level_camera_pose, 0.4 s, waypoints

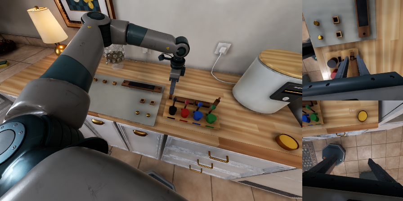R 525 279 -16, 0 100 0, 87 0 -50, 128. L 127 478 487, 0 100 0, 26 0 97, 32. Base. Head 30 50. Camera 1505, 0 77 64, 100 0 0
R631570246500600500587500450128 L532619372500600500526500597032 B500500500 E500500

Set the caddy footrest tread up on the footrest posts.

L521612379500600500526500597032
